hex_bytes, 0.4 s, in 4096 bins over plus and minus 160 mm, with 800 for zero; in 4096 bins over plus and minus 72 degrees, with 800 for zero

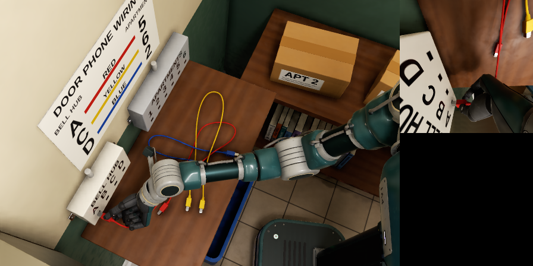R -245 1009 206, -91 18 -36, 22 97 -7, 1, tips 15 33 124, 16 54 126, 6 45 63, -10 43 56, -22 42 51. Base. Camera 1112, -1 91 41, 100 1 0

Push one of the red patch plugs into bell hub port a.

8397DB82B800800800FFF7FE8177FB8057E07F7800800800800800800800800800800800800
